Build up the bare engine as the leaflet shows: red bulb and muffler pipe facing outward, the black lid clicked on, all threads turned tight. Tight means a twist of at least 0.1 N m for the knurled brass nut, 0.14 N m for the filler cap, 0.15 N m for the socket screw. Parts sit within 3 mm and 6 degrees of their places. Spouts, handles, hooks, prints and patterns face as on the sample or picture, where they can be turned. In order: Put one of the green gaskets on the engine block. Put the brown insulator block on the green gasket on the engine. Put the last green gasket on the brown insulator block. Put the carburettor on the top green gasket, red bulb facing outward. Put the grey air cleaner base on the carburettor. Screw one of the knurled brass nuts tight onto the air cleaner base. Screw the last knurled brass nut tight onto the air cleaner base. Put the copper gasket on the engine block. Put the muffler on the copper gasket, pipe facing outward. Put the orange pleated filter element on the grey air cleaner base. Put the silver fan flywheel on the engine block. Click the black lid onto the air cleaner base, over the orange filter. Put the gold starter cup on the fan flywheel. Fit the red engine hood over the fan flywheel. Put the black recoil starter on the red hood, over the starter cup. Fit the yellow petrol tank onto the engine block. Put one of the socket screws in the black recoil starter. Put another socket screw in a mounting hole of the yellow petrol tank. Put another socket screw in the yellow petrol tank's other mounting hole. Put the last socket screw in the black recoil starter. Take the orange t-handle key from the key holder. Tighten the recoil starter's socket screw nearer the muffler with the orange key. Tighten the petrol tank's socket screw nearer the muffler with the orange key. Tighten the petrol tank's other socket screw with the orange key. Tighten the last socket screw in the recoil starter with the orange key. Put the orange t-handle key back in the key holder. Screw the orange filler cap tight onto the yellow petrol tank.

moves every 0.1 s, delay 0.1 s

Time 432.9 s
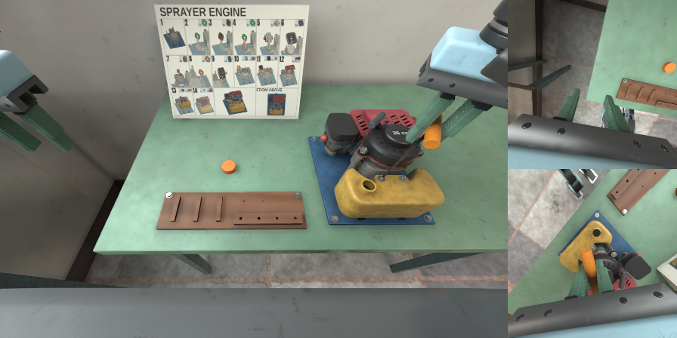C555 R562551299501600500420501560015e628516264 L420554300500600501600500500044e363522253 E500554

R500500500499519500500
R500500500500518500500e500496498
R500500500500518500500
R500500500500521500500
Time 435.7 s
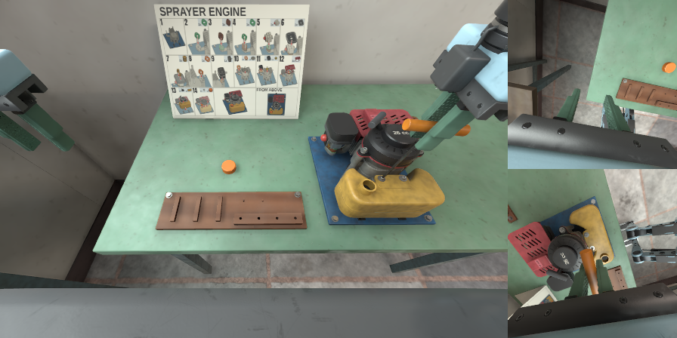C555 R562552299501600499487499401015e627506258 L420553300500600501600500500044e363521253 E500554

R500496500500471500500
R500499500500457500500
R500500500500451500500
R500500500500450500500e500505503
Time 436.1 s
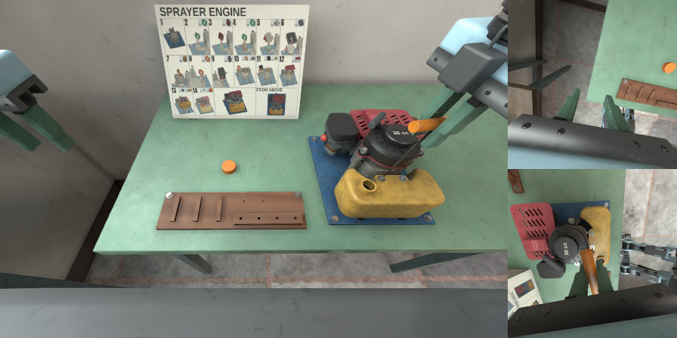C555 R562550299501600499529499404015e627509260 L420554300500600501600500500044e363521253 E500554

R500500500500450500500
R500500500500450500500
R500500500500450500500
R500500500500450500500e499504503
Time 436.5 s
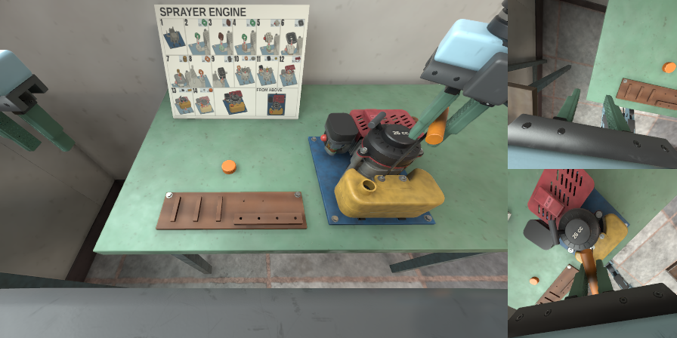C555 R562550299501600499587499450015e627512262 L420554301500600501600500500044e363522253 E500554

R500500500500450499500
R500500499500450499500e500501501
R500501500500449500500
R500500500500449500500e501504501
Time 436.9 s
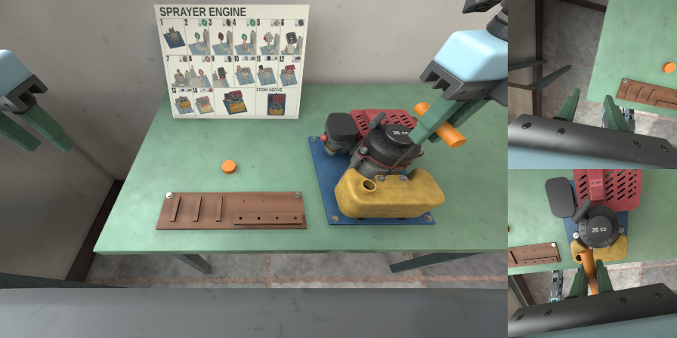C555 R562550299502600499597498523015e627514263 L420554300500600501600500500044e363522253 E500554

R500500500500450500500
R500499500500450500500
R500500500499450500500e500505503
R500500500500450500500
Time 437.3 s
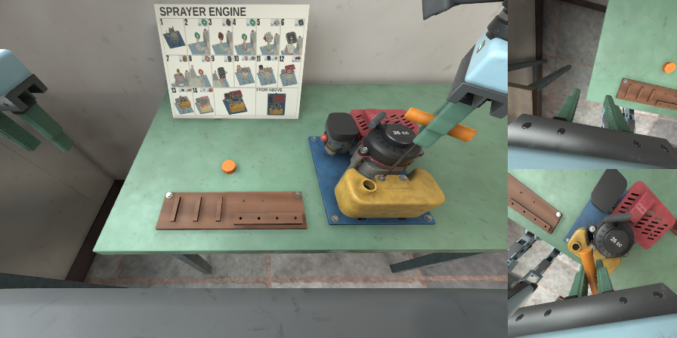C555 R562550299501600500554499584015e627516264 L420553300500600501600500500044e363521253 E500554

R500500500500449500500
R500501500500449500500e500505502
R500500500500450500500
R500500500500450500500e499503502
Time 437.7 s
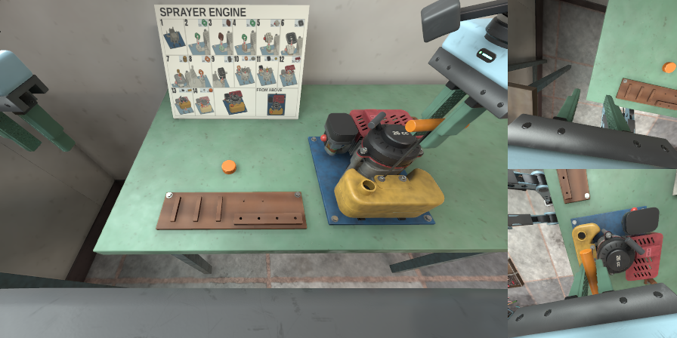C555 R562550299501600499481501598015e627519265 L420554300500600501600500500044e363522253 E500554

R500500500500450500500
R500500500500453500500e500500500
R499501500500470500500e501494497
R499501500
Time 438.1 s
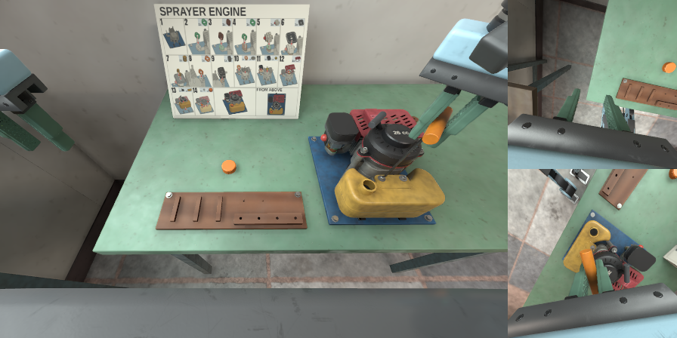C555 R562550299501600499420502560015e627520266 L420553300500600501600500500044e363521253 E500554

R500503500
R500505500500500500500
hold
R500501500
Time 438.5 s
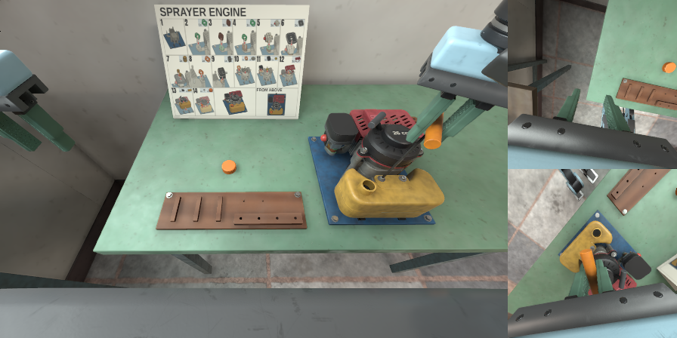C555 R562552299502600500415502552015e627519265 L420554301500600501600500500044e363522253 E500554

hold
hold
R500501501500519500500e501495497
R500501501500537500500
R500501500500543500500
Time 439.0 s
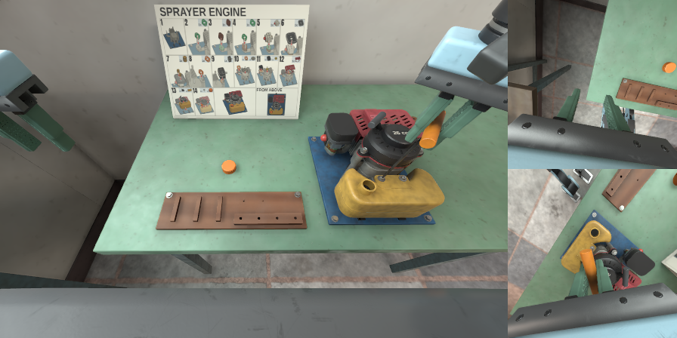C555 R562552299502600499426502567015e627518265 L420554300500600501600500500044e363522253 E500554

R500500500500544500500
R500500500500544500500e502495496
R500500500500544500500
R500500500500544500500
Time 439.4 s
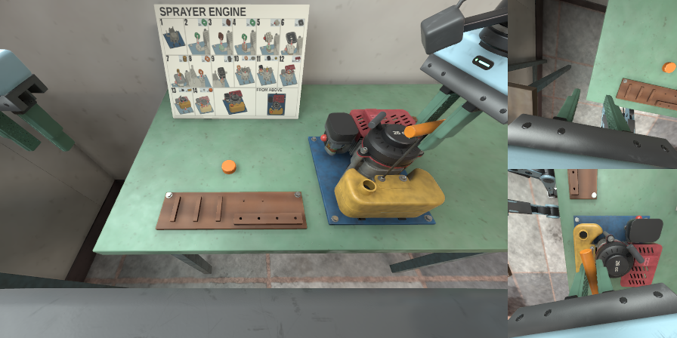C555 R562552299501600499483501599015e627516264 L420553300500600501600500500044e363521253 E500554

R500500500500542500500e500494497
R500500500500534500500
R500500500500525500500
R500500500500489500500
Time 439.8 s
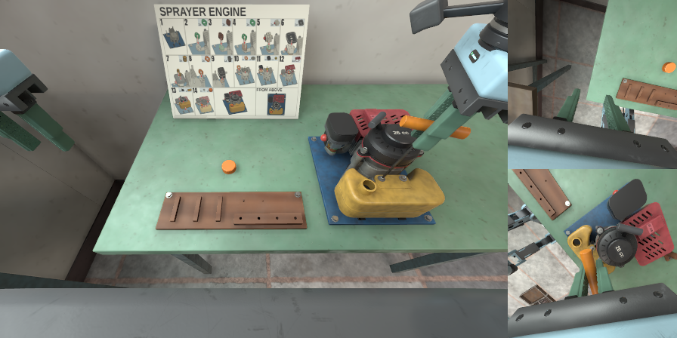C555 R562552299502600500537500593015e627514263 L420553300500600501600500500044e363521253 E500554

hold
hold
hold
hold
R500500500500511500500
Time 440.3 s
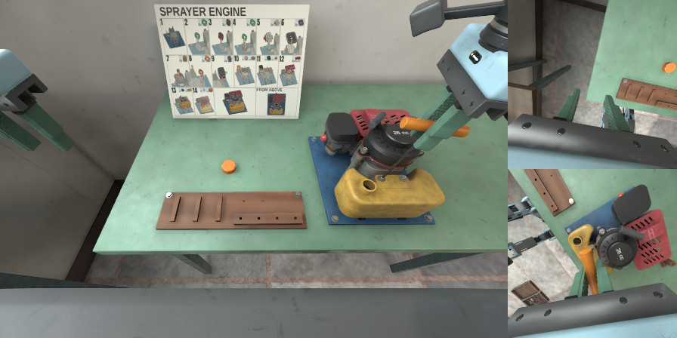C555 R562552299501600500524500597015e627515263 L420553300500600501600500500044e363521253 E500554

R500500500500520500500
R500500500500514500500e500496498
hold
R500500500500501500500
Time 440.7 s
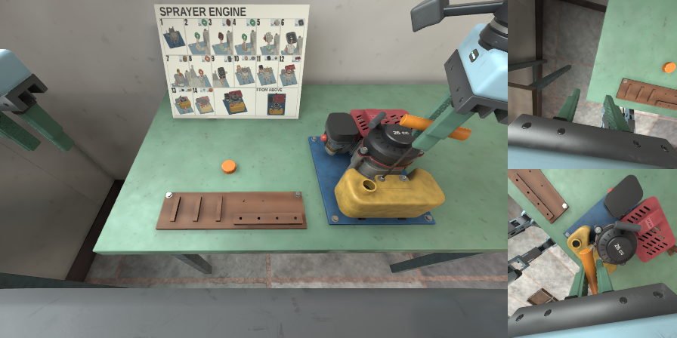C555 R562552299502600500541500591015e627514263 L420553300500600501600500500044e363521253 E500554

hold
R500500500500502500500
R500500500500510500500
R500500500500516500500
